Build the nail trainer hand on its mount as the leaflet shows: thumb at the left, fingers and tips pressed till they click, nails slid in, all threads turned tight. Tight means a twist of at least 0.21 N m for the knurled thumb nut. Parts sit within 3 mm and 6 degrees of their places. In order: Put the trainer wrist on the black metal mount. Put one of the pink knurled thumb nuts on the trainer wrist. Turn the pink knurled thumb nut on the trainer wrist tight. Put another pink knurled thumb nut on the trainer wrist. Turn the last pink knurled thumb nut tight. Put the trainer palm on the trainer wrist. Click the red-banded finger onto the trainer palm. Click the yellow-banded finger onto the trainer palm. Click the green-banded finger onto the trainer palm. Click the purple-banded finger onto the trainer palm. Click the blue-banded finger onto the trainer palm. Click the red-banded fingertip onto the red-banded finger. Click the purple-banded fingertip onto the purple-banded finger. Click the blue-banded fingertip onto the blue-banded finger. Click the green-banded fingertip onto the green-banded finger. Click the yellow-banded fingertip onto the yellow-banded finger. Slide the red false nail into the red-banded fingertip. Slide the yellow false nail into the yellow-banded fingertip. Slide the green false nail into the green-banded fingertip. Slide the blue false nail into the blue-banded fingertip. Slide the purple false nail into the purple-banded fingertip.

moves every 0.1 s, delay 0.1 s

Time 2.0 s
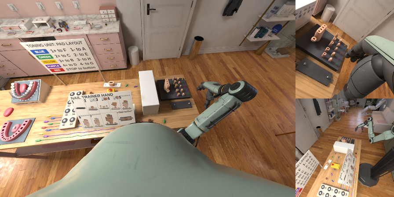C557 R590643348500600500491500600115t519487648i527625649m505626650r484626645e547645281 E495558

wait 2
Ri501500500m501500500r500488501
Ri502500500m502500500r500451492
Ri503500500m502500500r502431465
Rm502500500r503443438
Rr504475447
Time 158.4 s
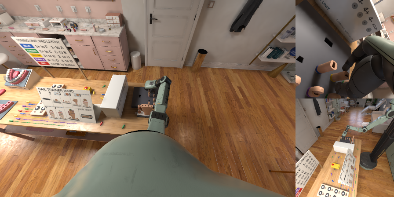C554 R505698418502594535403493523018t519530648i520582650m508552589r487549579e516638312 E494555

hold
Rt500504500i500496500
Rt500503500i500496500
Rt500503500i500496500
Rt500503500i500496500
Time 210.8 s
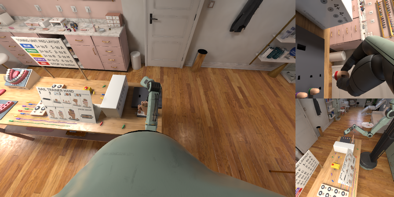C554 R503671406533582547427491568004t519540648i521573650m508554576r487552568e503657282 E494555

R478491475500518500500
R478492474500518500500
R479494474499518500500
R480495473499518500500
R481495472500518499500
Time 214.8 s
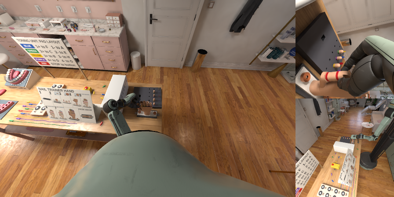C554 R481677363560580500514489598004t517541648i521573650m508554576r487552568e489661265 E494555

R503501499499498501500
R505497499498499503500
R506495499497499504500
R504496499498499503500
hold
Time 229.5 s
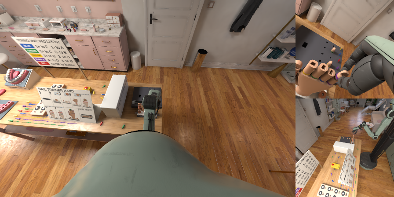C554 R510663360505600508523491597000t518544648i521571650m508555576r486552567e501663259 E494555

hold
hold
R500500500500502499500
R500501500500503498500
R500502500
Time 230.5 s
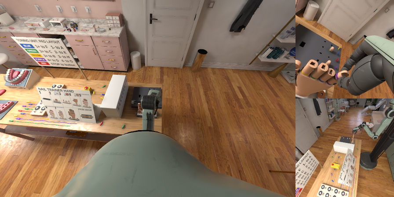C554 R510663360507599508525490596000t518544648i521571650m508555576r486552567e501663258 E494555

R499504500499500498500
R499505500499500496500
R499506500500500497500
R499507500
R500508499500500499500
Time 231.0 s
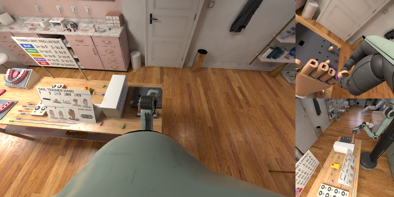C554 R510663360511599509525489596000t517544647i521571650m508555576r486552567e500663258 E494555

R500510499501501499500
R499511500
R499512500
R499514500498501501500
R499515500
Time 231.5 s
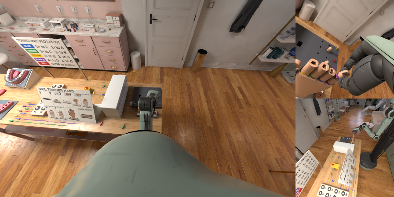C554 R510663361512599511526486596000t517544647i521572650m508555576r486552567e500663256 E494555

hold
hold
R499511500498499500500
R499508501498498500500
R498506502497498500500
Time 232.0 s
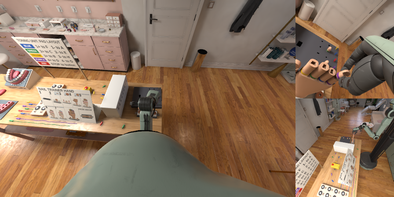C554 R510664360512599511526486595000t516545647i521572650m508555576r486552567e500663256 E494555

R496504502496498500500
R497504502
hold
hold
Rt505523491i505473489
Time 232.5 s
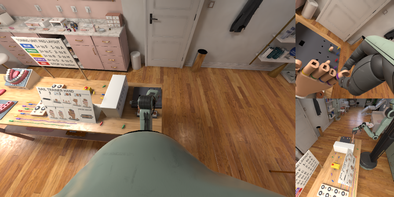C554 R509663360512599508525489596000t516545647i521572650m508555576r486552567e500663258 E494555

Rt502508498i502491498
Rt500499500i499500500
Ri499500500
Rt500499500i499500500
Ri500500499
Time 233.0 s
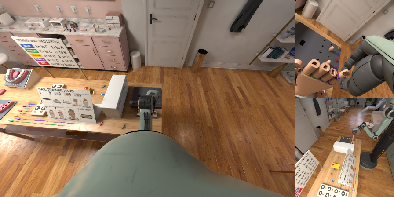C554 R509664360512599508524489596003t516543647i521574651m508555576r486552567e500663258 E494555

Rt501498500i500502499
Rt502493500i500506499m500498503r500498504
Rt503491501i499506500m500499504r501497507
Rt502494501i499503500m500499509r501497508
Rt502498501i500499500m500501506r500499507
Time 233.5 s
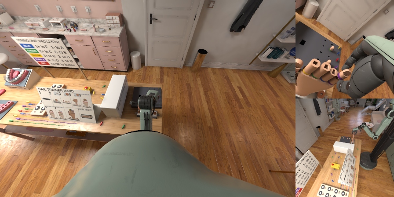C554 R509664360512599508524490596013t518535648i520580650m508553579r486549572e500663258 E494555

R499498501498498498500m500500503r500500505
R498496501497497496500m499500503r500500503
R498495502497496496500r500500502
R499496501496496496500
Rm500500503
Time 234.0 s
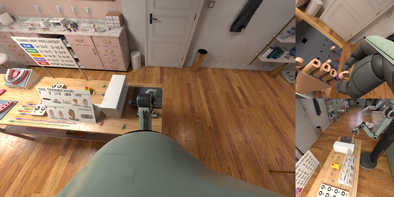C554 R508663361516599504519493598013t519534649i521579650m508553586r486549579e500662261 E494555

R500499500
hold
Rt500503500i500498500m500500501
Rt500505500i500496500
hold
Rt500504500i500496500
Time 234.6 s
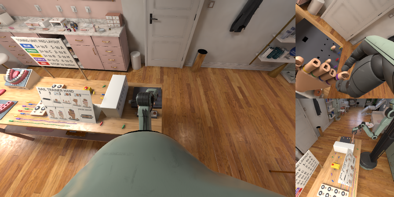C554 R508662361518598503518494598009t519537649i521577650m508553589r486549580e500662263 E494555

Rt500504500i500496500
Rt500504500i500496500
Rt500499500i500499500
Rt501512496i502488496m500500499r500500499
Rt503524490i505476490m500500496r500500496
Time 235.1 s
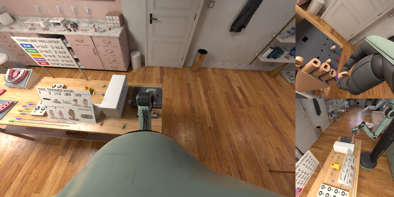C554 R508662361518598503518494598003t519540649i521574650m508553589r486549580e500662263 E494555

Rt504534485i506468485
Rt504532486m500500496r500500496
Rm500500496r500500497
Rm500500496r500500497
R500500500m500500496r500501497
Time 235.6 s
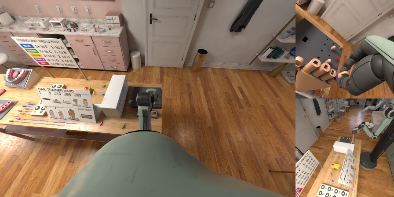C554 R508662361518598503518494598000t519543648i522571650m508553584r486549574e500662263 E494555

hold
Rm500500496r500501497
hold
R501500500502501500500t505531486m500501497r500501497
R503500498504504502500
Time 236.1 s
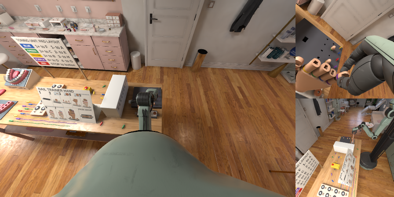C554 R508662361518598503518494598000t519543648i522571650m508553578r486550570e500662263 E494555

R503500497504505503500
R502500499503503502500
hold
hold
hold
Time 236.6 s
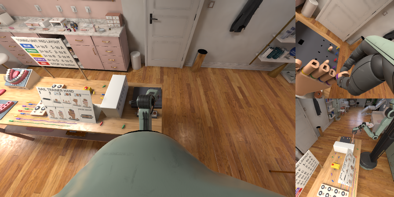C554 R509662360515599507524489597000t519543648i522572650m508554576r486551568e500663259 E494555

R500501500
R500502500
R500503500t506531487m500500499r500501499
hold
R500504500
hold
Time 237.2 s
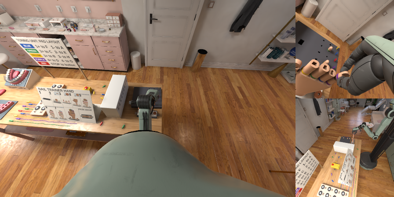C554 R509662361515599508524489597000t519543648i522572650m508554575r486552567e500663259 E494555

hold
R500505500
R500507500500500500500
R500508500501501500500
R500509500
R500510500500501500500
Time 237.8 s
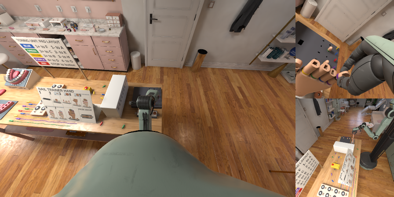C554 R509663361515598509524487596000t519543648i522572649m508554575r486552567e500663258 E494555

R500511500t507531487
R500511500499501500500
R500510500499501500500
hold
R500509500t504531486
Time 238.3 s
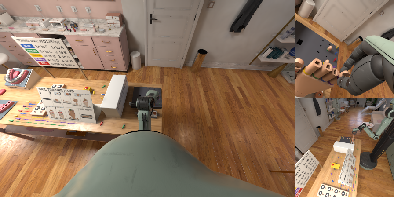C554 R509665361515598510526486596000t519544648i522572649m508554575r486552567e500663256 E494555

R500506500
R500503500499499500500
R498501501498498500500
R497499501497498500500
hold
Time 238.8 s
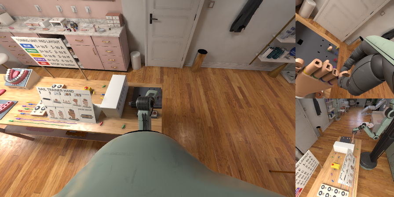C554 R509664360515598509525488596000t518544647i522572650m508554575r486552567e500663257 E494555

hold
hold
R500501500
Rt504524491i503476490
Rt501508498i501491498
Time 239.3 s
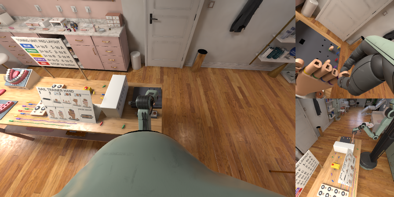C554 R508664360515599507524489597000t518543648i521572649m508554575r486552567e500663258 E494555

Rt501500500i501500500
Rt501500500i501501500
Rt500500499
Rt500500499i500500499
Rt500498500i500502500
R500501500t500491500i499507500m500499504r500498504
Rt501489501i498509500m500499507r500497507
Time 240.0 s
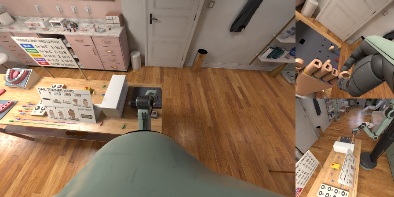C554 R508664360515599507524489597004t518540648i522575649m508554575r486552567e500663258 E494555

Rt501493501i498505500m500501508r500497508
R500498500t501498501i499500501m500500507r500499507
R500488500i500498500m500500503r500500505
R501479500i500498500m500500503r500500503
R505482501500498500500m500500503r500500502
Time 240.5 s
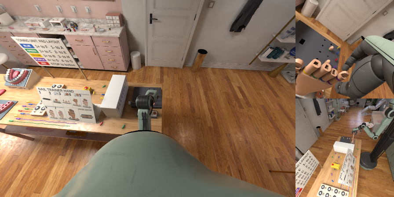C554 R508662360515599507524489597017t519531649i520581650m508553585r486548578e500663259 E494555

R509490501499494500500
R512499502499490500500m500500502
R513506503500486500500m500500502
R511510504500484500500
R508511504500483499500
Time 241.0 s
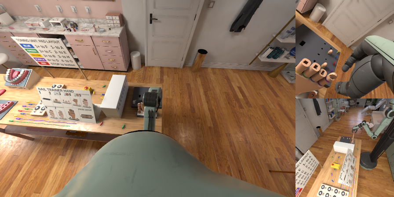C554 R513658361514599509509490599016t519531649i520581650m508553589r486548579e502662262 E494555

R506512505500482499500
R505513506500482500500t500499500i500501500
R505513507500482500500
R504513507500482499500
R503513507500483500500
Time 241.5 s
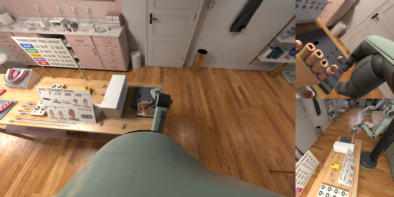C554 R516665365512598513475490596017t519531649i520581650m508553590r486548579e504662263 E494555

R502512508500483500500
R501512508500482499500
R501513508500482499500
R500512509500482500500
R500512509500482500500
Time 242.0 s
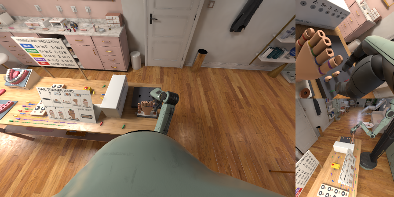C554 R517672369508598516443491582017t519531649i520581650m508553590r486548579e508661268 E494555

R500512509500482500500
R499513508500483500500
R499513509500483500500
R499512509500482499500
R499512509500482499500
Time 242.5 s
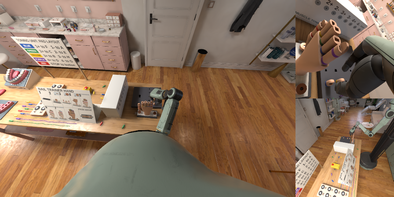C554 R516679374503598518419491558017t519531649i520581650m508553590r486548579e513658277 E494555

R499512509500483500500
R499512509500483500500
R500513509500482500500
R500514509500483499500
R501516508500485499500
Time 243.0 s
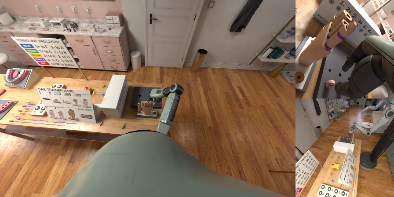C554 R516687379497598518404492527017t519531649i520581650m508553590r486548579e517653289 E494555

R501521506500489500500
R501525503500493500500
R501526501
R501525500
R500516500
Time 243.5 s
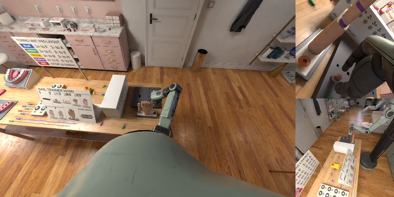C554 R516699382494598517401493508017t519531649i520581650m508553590r486548579e519649295 E494555

hold
hold
hold
R501499499501499500500
R501499499t500503500i500498500
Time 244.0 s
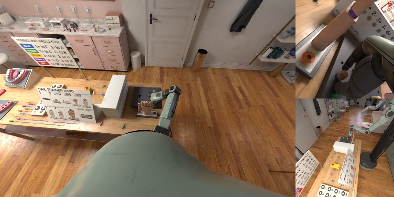C554 R516703382494598518401493508017t519531649i520581650m508553590r486548579e519649295 E494555

Rt500506500i500495500
Ri500495500
Rt500505500i500495500
Rt500505500i501495500
Rt500505500i501494500
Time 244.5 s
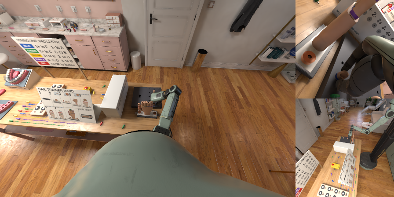C554 R516703382494598518401493508008t519537649i521576650m508553590r486548579e519650294 E494555

Rt500505500i500499500
Rt501506498i501493498
Rt502518494i503480493m500500497r500500497
Rt504529488i506469487m500499496r500500496
R500497500t504533486i507466484
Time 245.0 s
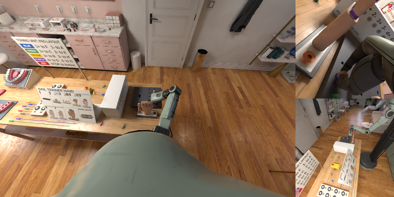C554 R516703382494598518401493508002t520542648i521573650m508553588r486549578e519650294 E494555

R500487500i507465484m500500496r500500497
R499476500500502500500t504533486m500500496r500500497
R495472500500507500500m500500496r500500497
R492474501500513500500t505534485m500500496r500501497
R491476501500516500500
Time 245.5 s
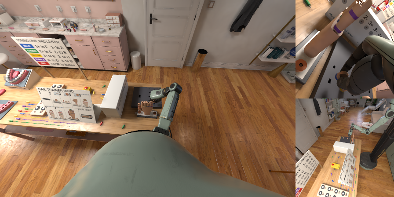C554 R515692382496598519401493515001t519542649i521571650m508552582r486549573e518650293 E494555

R490477501500517500500i507467484m500500496r500501497
R490477501500518500500
R490477501500518501500m500501497r500501497
R489478499500518501500
R489478499500518500500
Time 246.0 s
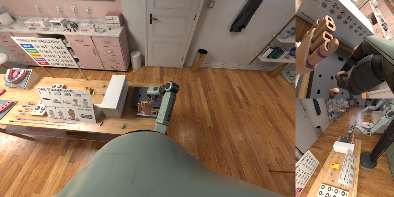C554 R510679383502598519412493547001t519542648i521572650m508553577r486550568e514654286 E494555

R489479498500518500500
R488479498500518500500
R488480497500518500500
R489479496500518500500
R489480494500518500500
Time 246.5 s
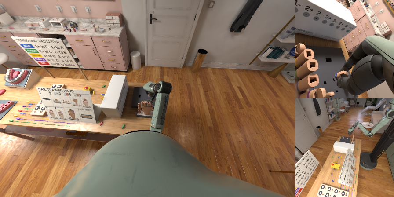C554 R504668381508598517434493575001t519542648i521572650m508554576r486551568e508657281 E494555

R489481493500518500500
R490481492500518500500
R491482490500518500500
R493484487500518499500
R496485485500518499500
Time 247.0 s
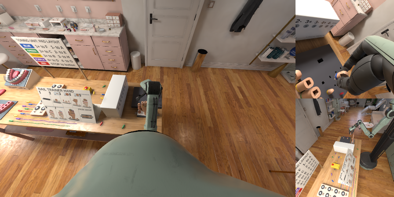C554 R499657376513598513464493593001t519542648i521572650m508554576r486551568e503658278 E494555

R498487483500518500500
R500489482500518500500
R503491481499518500500
R506494481499517500500
R507500483499513499500
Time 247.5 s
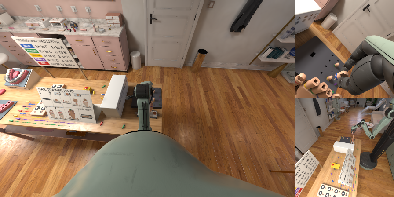C554 R499651366517598508499492600001t519542648i521572650m508554576r486551568e499659274 E494555

R507506486499509499500
R505514492499505500500
R502518497
R501513500
hold
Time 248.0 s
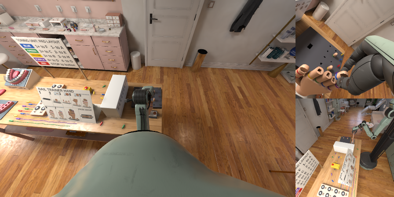C554 R502656361518598505511493599001t519542648i521572650m508554576r486551568e498661267 E494555

R500500500
hold
R500500500500501500500
R501501500498503501500
R503502500497505502500
R502503500498504502500
